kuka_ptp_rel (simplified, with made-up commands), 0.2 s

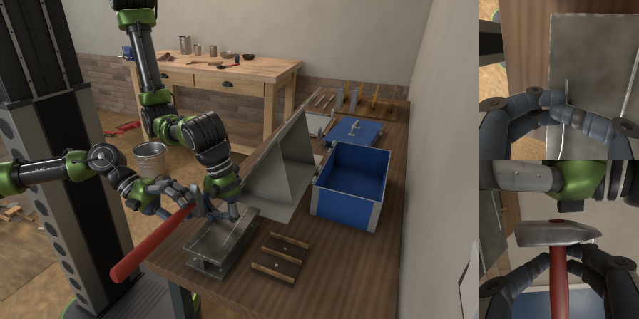R joints -42 -28 122 -44 -58 51, 460 -92 154, 100 0 8, -8 9 99, 14, tips 0 -17 145, 12 14 145, -12 14 146. L joints -30 9 101 -12 -87 -151, 470 -3 57, -23 -2 -97, 97 -1 -23, 0, tips 0 -1 124, 12 -2 128, -12 -2 128. Torso joints 677. Base. Camera 802 -466 551, -42 76 -50, 88 48 -2

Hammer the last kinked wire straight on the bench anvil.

R: PTP_REL {A1 -1.80, A2 0.32, A3 -1.83, A4 0.26, A5 -1.28, A6 2.00}
R: GRIP(0.3)
L: PTP_REL {A1 0.04, A2 0.01, A3 -0.06, A4 0.03, A5 0.04, A6 -0.02}
L: SET_thumb({thumb_x 0.0, thumb_y 1.1, thumb_z 1.6})
L: SET_index({index_x 0.0, index_y -0.8, index_z 1.5})
L: SET_middle({middle_x 0.0, middle_y -1.0, middle_z 0.2})
